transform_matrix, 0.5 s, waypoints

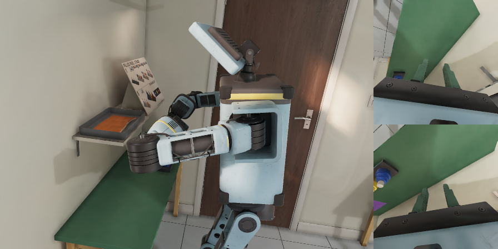R 382 -159 268, 49 4 -87, 25 95 19, 38. L 360 49 269, 51 -16 -85, 84 33 44, 38. Base. Camera 128 1070 804, 9 -94 -33, -99 -12 9
right matrix: -0.835 0.246 0.492 0.382 0.306 0.951 0.044 -0.159 -0.457 0.187 -0.869 0.268; gripper: 0.038
left matrix: -0.210 0.837 0.505 0.360 0.930 0.330 -0.160 0.049 -0.300 0.437 -0.848 0.269; gripper: 0.038
base: 0.000 0.000 0.000

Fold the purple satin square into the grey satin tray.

right matrix: -0.659 0.570 0.491 0.388 0.681 0.730 0.066 -0.159 -0.321 0.378 -0.869 0.212; gripper: 0.041
left matrix: -0.264 0.806 0.529 0.358 0.879 0.426 -0.212 0.050 -0.396 0.410 -0.822 0.213; gripper: 0.042
